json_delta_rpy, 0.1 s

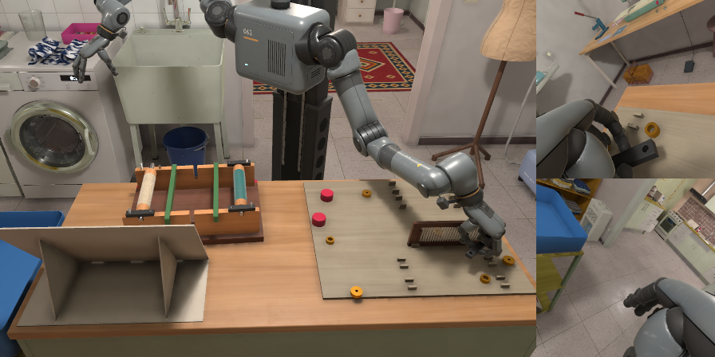R 425 -509 224, 0 -1 -100, 91 -42 0, 96, tips 17 -13 122, 29 106 123, 6 107 125, -18 107 121. L 273 786 52, 0 1 -100, 2 -100 -1, 3, tips 17 -31 107, 25 -58 109, 6 -44 64, -13 -41 57. Base. Camera 1203 823 839, -64 -48 -60, -61 80 1

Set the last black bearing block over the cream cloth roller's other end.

{"left": {"position": {"x": 5.8, "y": -14.0, "z": 14.6}, "rotation": {"roll": -0.5, "pitch": 0.3, "yaw": -4.7}, "grip": 0.00}}
